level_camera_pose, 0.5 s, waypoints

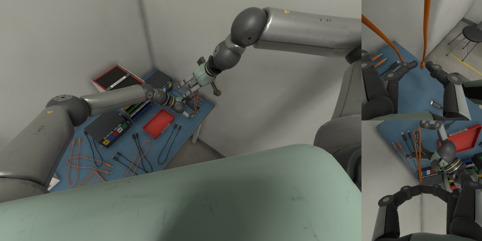R 69 441 433, -27 88 39, -81 1 -58, 0, tips 0 -8 130, 23 78 145, 0 6 131, -23 78 145. L 79 644 410, 82 57 -2, -2 0 -100, 16, tips 0 17 145, 23 -102 130, 0 -16 147, -23 -102 130. Base. Camera 755, 0 88 48, 100 0 0
R517610358473588539419501442000t500500500i500500500m500500500r500500500 L520661352582557498498500400016t500500500i500500500m500500500r500500500 B500500500

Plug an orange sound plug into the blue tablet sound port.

Rt500506496i500501500m500492495 L520661352582557498498500400000t500492500i500500499m500508500r500500499 B500500499
